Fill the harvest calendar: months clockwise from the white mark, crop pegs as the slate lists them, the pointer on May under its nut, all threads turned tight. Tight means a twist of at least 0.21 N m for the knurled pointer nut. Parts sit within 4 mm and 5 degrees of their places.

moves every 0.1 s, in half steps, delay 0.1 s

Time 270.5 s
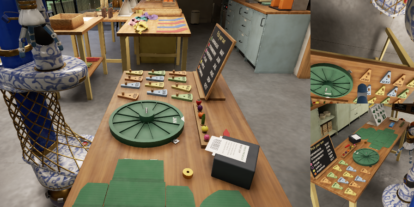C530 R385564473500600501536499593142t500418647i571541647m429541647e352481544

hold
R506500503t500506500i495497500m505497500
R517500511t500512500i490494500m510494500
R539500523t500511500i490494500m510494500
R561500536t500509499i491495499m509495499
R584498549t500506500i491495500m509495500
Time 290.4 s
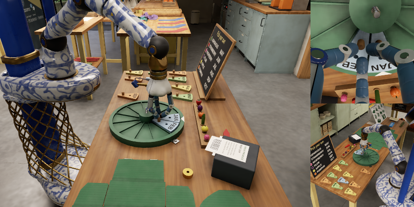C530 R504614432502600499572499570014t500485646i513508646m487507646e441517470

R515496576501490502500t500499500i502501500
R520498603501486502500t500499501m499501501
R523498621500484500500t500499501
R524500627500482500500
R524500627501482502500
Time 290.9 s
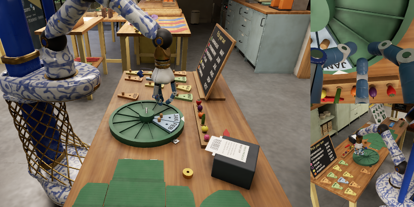C530 R509614457502600499563499577018t500483647i515509646m485509647e442511480

R524500627501482502500
R523500630501482502500
R525498629503482501500
R524498627503484501500
R524500627500484500500
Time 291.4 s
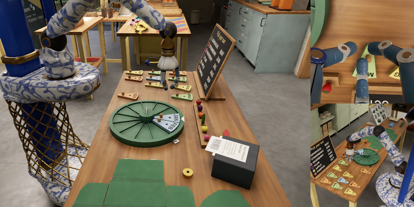C530 R516613491501600500550500587019t500483647i515509646m485509647e445508495

R523500630500482500500
R524500627501482502500
R523500626500482500500
R521500622502484499500
R521498613502486499500
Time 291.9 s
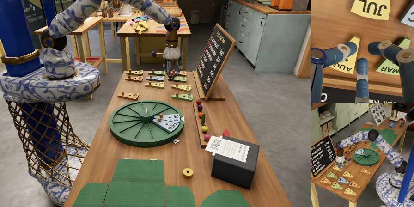C530 R522614526500600499535501594019t500483647i515509646m485509647e451512510

R517502588500488500500
R510506562500490500500t500497500i502501501m498501500
R507512535
R503518514i502501500
R502512504502500499500
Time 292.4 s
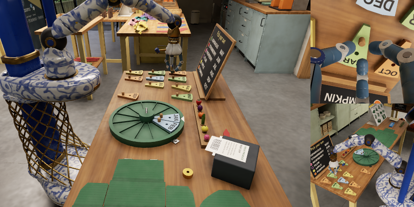C530 R525615543500600499527501596022t500480647i516510647m483510647e455519520

hold
hold
hold
hold
R500514496500502500500
R502526495500504500500t500503500i498499500m503498500
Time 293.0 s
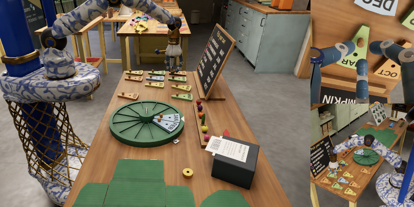C530 R525617544500600500527500596024t500480647i517510646m483510647e455519520

R503528496t500505500i496497500m505497500
R499524498t500505500
R499518498t500505500i496497500m505497499
R500510500t500505500i496498500m505497500
R500504500t500505500i496498500m505497500
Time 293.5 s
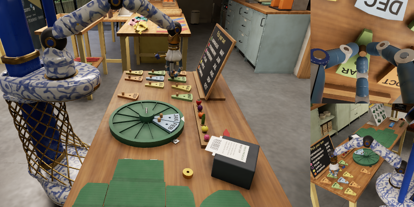C530 R526623543500600500529500596012t500486647i513507647m489507647e457522520

R500500500500502500500t500501499i499499499m502499499
R500500500t500506496i492495495m508495494
Rt500512493i485491490m515491489
Rt500515492i482490488m519489487
Rm518490488
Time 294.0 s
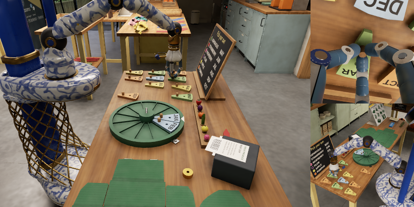C530 R526624543500600500530500596007t500488646i511506646m491505646e457523520

R500496500i483490489
R498484496t500513493
R497466490500502500500
R493440470500508500500
R487418446499514498500
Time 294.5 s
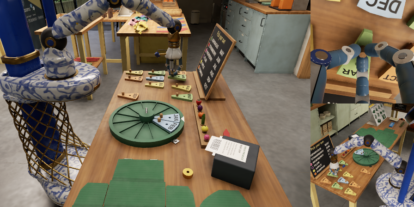C530 R525619541500600500531500595007t500489646i511506645m491506646e456521519

R481412415497520499500
R476420393497526499500
R472444377497530499500
R471470371497532499500
R470488369497534499500e473476465
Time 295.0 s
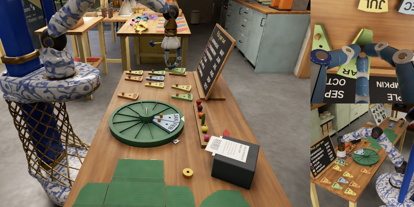C530 R519600515502600498551500586007t500489646i511506645m491506646e445506509

R470496369497534499500
R471498371497532499500
R473500370496532497500
R471502371496532497500
R469500372496532497500
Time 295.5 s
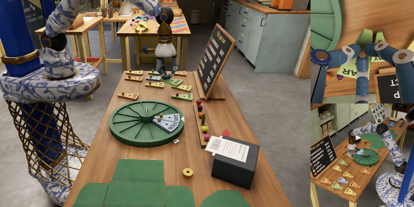C530 R512599480503600495575501566007t500489646i511506645m491506646e438501499

R471498371496532497500
R472498373496532497500
R472500373498532496500
R470500374497532495500
R472500382495530496500
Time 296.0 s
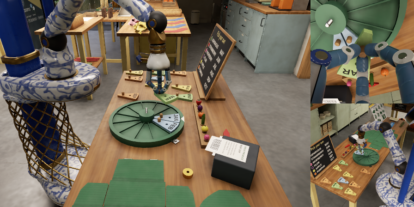C530 R504599445504600493591499541007t500489646i511506645m491506646e436503487

R477504399498526496500
R484520427499518498500
R488538452497512499500
R494556476
R496566493499502498500
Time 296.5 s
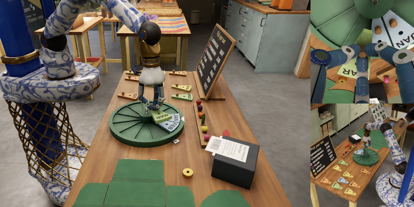C530 R499605424504599491597498523007t500489646i511506645m491506646e437509476

R500554500
R500534500
R498514501
R498504501
hold
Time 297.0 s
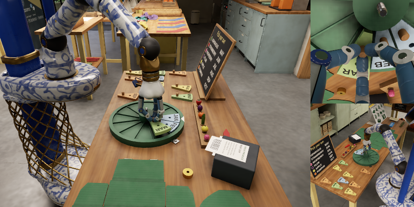C530 R499615424505599490597497523007t500489646i511506645m491506646e440513474

hold
R503510501501502502500
R503518501502504504500
R502518499
R500512500i483491490m517489488
hold
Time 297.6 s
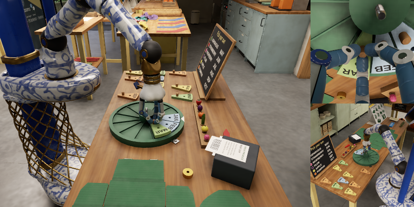C530 R499618424503600491598499521007t500489646i511506645m491506646e441515473

R497502504503500501500
R497500506
R498502505503500501500
R500504500506500503500
R500506496510500506500
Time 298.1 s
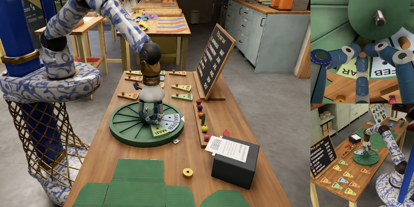C530 R498619425503600493598499521007t500489646i511506645m491505646e441516473

R501504497
R502502499503500501500
hold
hold
Rt500510495i487493493m513492492
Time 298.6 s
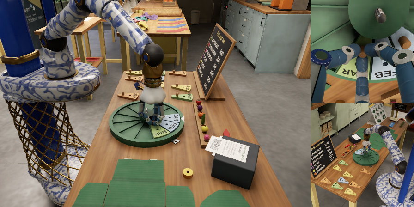C530 R499619425500600498598500521007t500488646i511506646m490506646e442519470

R500500500t500503499i495498498m505497498
Rt500499500i501500500m499500500
R500496500t500499500i501501500m499501500
R500482500t500498499i501501499m499501499
R499464503t500501499i499500499m501499499
R498442514500496500500t500498500i502501500m498501500
R500430534500492500500t500495500i504502500m495503500
R500444565501486502500t500494501i504502501m494503501
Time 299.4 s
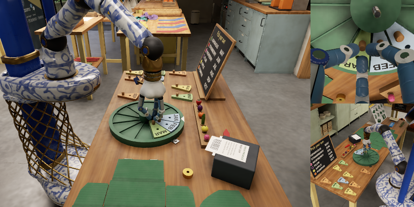C530 R499612426500600498598500522011t500487646i512507645m489506646e440515472

R500470595501480502500i503502501
R499488618501474502500i502501501
R497496632501470502500t500499500m499501500
R497500637501468502500
R500500638503470501500
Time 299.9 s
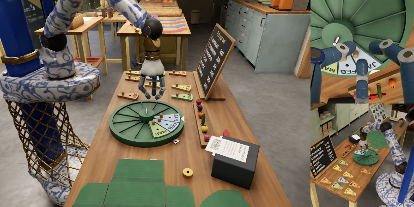C530 R498604452500600497591501541022t500481647i517510646m483509647e435502486

R500498638503470501500
R499498640503468501500
R498500639501470502500
R498500639501470502500
R499500640503470501500
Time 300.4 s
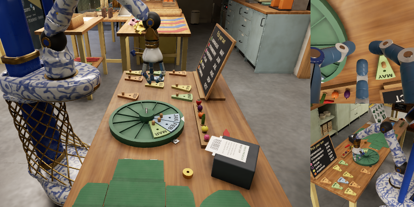C530 R498604489501600498575501566023t500480646i517510646m483510647e431495500

R497500637503468501500
R497500637503468501500
R498500639503470501500
R498500639503470501500e513510552
R498500639503470501500
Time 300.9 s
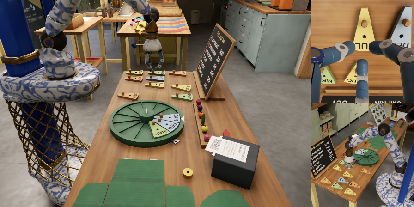C530 R497604527500600499553501585023t500480646i517510646m483510647e432495512

R498506634503470501500
R498518625502472499500
R499538602502478499500
R499554575502484499500
R501550540502490499500
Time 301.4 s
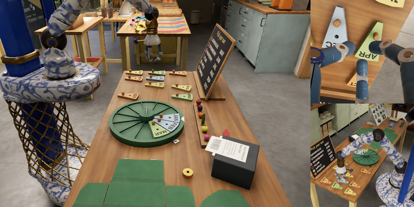C530 R497608561500600500530500595023t500480646i517510646m483510647e438501526

R499536516
R499518503
hold
hold
hold
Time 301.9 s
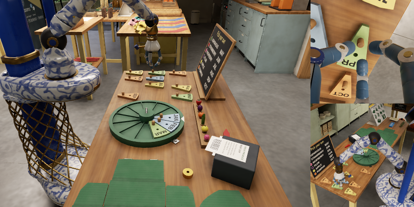C530 R497617567500600500526500597023t500480646i517510646m483510647e442506529

hold
hold
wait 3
R501512497
R502524495t500502500i498499500m502499500
R500528496t500505500i496498500m504498500
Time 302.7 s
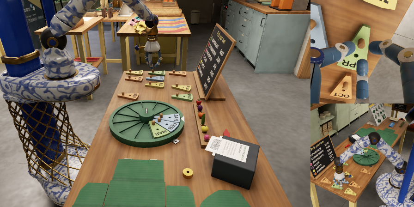C530 R497618566500600500526500597023t500480646i517510646m483510647e443506529

R499526498m504498500
R500518500t500505500i496498500m504497500
R500510500t500504500i496497500m504497500
R500504500500502500500t500504500i496497500m504497500
Rt500505500i498499500m503499500
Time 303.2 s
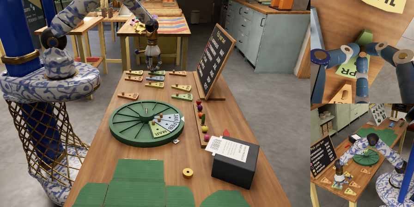C530 R497623566500600500526500597011t500487647i512507647m488507647e445509530

Rt500505498i493496496m507496496
Rt500510494i486492491m514492491
Rt500514491i481489486m520489486
Ri482490488
R500496500m518490488
R500484500t500513493
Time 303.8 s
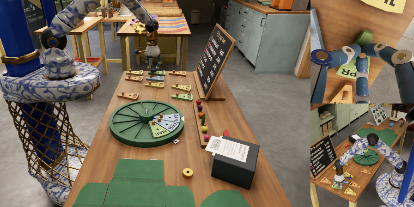C530 R497624566500600500527500596007t500489646i510506646m490506646e445509530

R499466498
R499440485500504500500
R498418467498510501500
R497412438498520501500
R497418412498528501500
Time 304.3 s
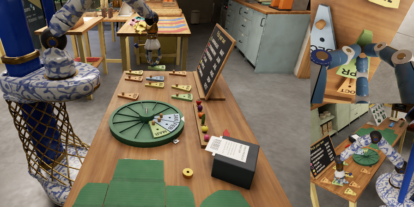C530 R497612563500600500530500595007t500489646i510506646m490506646e440503527

R495444387497534499500
R495470374496540500500
R494488368496542502500
R494496368496542502500
R493500366496542500500
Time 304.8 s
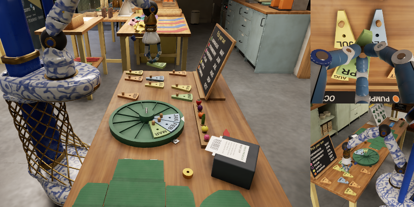C530 R496599533500600498559501581007t500489646i510506646m490506646e429493515

R496500367496542497500
R494500368496542497500
R494498368496542500500
R495498369496540500500
R495500369496540497500
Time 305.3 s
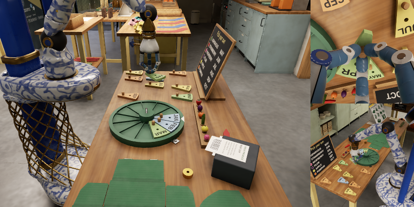C530 R494599497500600496586502552007t500489646i510506646m490506646e426492506

R494500368495542496500
R495500369496542497500
R495500369496542497500
R494500368495540496500
R492498369494540497500
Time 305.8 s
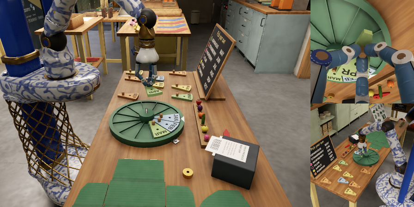C530 R493599462500600493599501515007t500489646i510506646m490506646e429495495

R493498370495540496500
R497500382495538496500
R495504396495534496500
R497520425496524497500
R497538452496516497500
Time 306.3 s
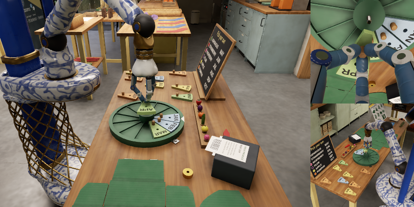C530 R491599429500600490598498480007t500489646i510506646m490506646e434503482

R500556475
R501566493499502498500
R500554500
R501534502
R499516503
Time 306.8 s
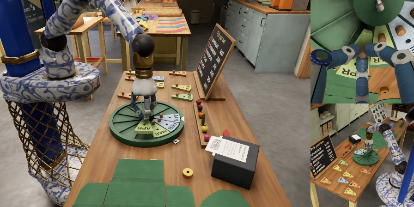C530 R491613422500599490596497472007t500489646i510506646m490506646e439511477

hold
hold
R500498500
R500500500
R500510500501502502500
R498518501504504503500
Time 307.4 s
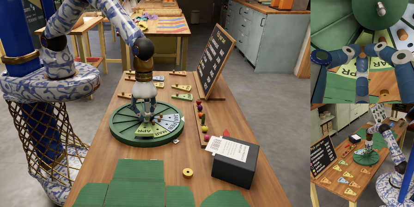C530 R491615422500599489596497472007t500489646i510506646m490506646e440511476

R500518500
R500512500
R499506503
R500502504
R501500506502500499500
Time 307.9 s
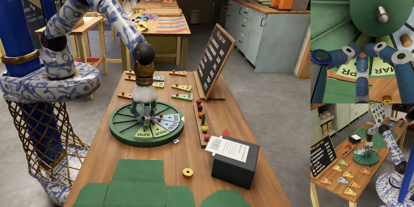C530 R491619423499600491596498471007t500489646i510506646m490506646e441513475

R501500506504500500500
R498502501509500500500
R498506496511500499500i483492489m518489488
R500504496
hold
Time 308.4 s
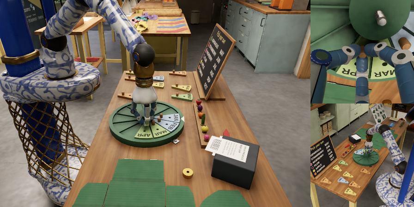C530 R491620423499600496596500471007t500489646i510506646m490506646e440515473

R500502500502500499500
hold
hold
R500500500t500510495i487493493m514492492
R500498500t500503499i495498498m505497498
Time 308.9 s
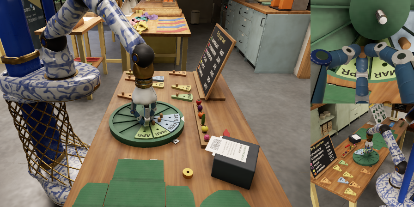C530 R491619423500600498596499471007t500489646i510506646m490506646e440515472

Rt500499500i501500500m499500500
R500496500498500501500t500499500i501501500m499500500
R500484500t500498499i501501499m499501499
R501466502t500501499i499499499m501499499
R506442511500494500500t500498499i502501499m499501499e492478520
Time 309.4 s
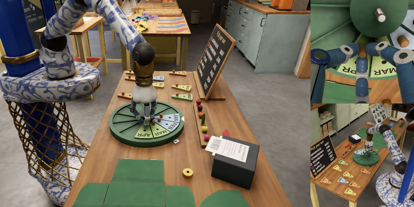C530 R491617423499600497596500471012t500487646i512507646m488507647e440514473

R513430525501484502500t500494500i504503500m495503500
R527444551501466502500t500494501i505503501
R541468573501450502500t500496501
R552488595501438502500t500498501
R559496609503428501500
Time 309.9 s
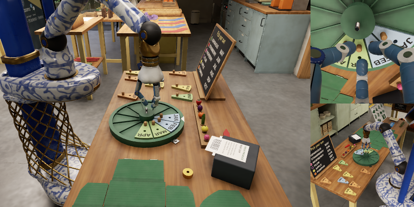C530 R498604436500600498600500500022t500481646i516509646m483509646e438508480

R561500617504424503500
R561500617501424502500
R562500619501422502500
R561500617503424501500
R558510612503428501500
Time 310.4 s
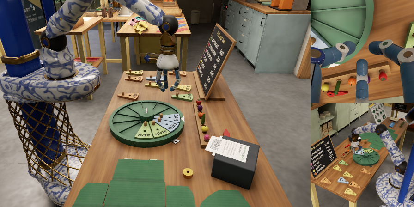C530 R514604468499600499575502566023t500480647i516510646m483509646e443508489

R554520603502432499500
R543540582502446499500
R532554560502462499500
R519550533501478497500
R507534514501490497500
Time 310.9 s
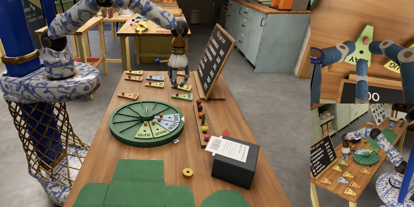C530 R526613490499600500534500594023t500480647i516510646m483510646e452517495

R499516503
hold
hold
hold
R500512500
R500526500t500503500i498499500m502499500
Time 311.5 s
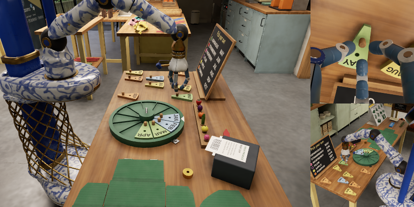C530 R527617491500600500532500595023t500480647i516510646m483509646e453519495

R500530500t500505500i496498500m504498500
R500526500t500505500
R500516500t500505500i496498500m504498500
R500510500t500505500i496497500m504498500
R500504500500502500500t500505500i496497500m504498500
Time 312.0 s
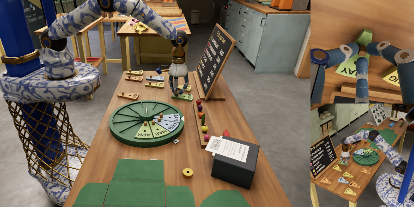C530 R527623491500600500532500595013t500486647i513508647m487508646e455522494

Rt500501500i498499500m501500500
R500500500t500506497i493496496m507496496
Rt500511493i486492491m514492491
Rt500515491i481489487m519489487
hold
R499496498
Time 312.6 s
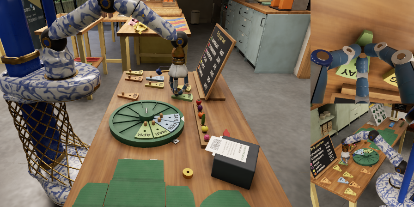C530 R527624491500600500533500595007t500490646i510506646m489506646e455522494

R498482496500504500500m517490489
R494464492500508500500
R482436474498524501500
R468414451498542501500
R453408428496564502500
